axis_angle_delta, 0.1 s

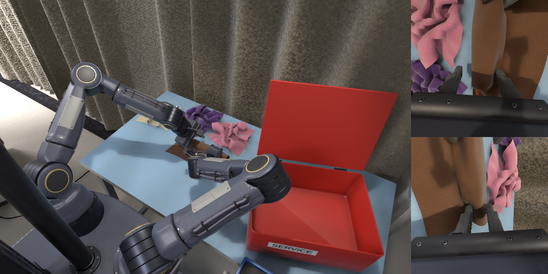R 550 -118 33, 79 9 -61, 61 -1 79, 24. L 568 0 32, 43 -18 -88, -90 1 -44, 61. Base. Camera -66 -451 868, 59 38 -72, 54 -84 0

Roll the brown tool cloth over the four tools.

right position: 0.0 0.0 0.0
left position: 0.3 -0.1 -0.4; rotation: 0.01 1.00 0.00 7.7; gripper: 6.4
base: 0.0 0.0 0.0
